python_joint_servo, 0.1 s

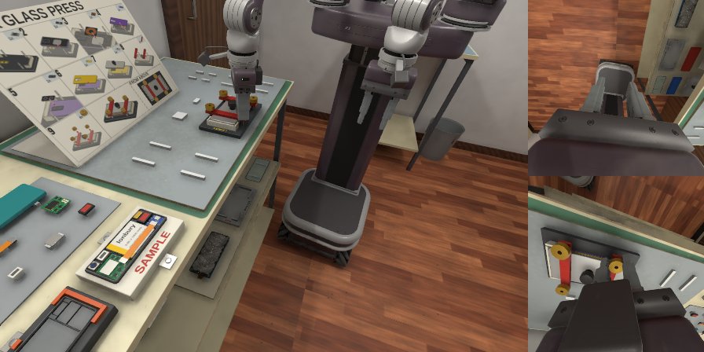R joints 10 39 33 82 0 26 -137, 471 -262 904, 1 0 -100, 81 59 1, 25. L joints -21 30 27 98 1 24 -160, 411 53 947, -1 -1 -100, 0 -100 1, 40. Torso joints 789. Base. Camera 1017 42 1253, -68 -28 -68, -43 90 6
right.servo_j([0.177, 0.676, 0.570, 1.426, 0.009, 0.462, -2.388])
right.gripper.move(0.025)
left.servo_j([-0.363, 0.532, 0.478, 1.710, 0.021, 0.426, -2.799])
left.gripper.move(0.040)
torso.move(0.789)
base.move(0.000, 0.000, 0.000)

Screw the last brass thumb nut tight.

right.servo_j([0.176, 0.676, 0.570, 1.426, 0.003, 0.462, -1.884])
right.gripper.move(0.021)
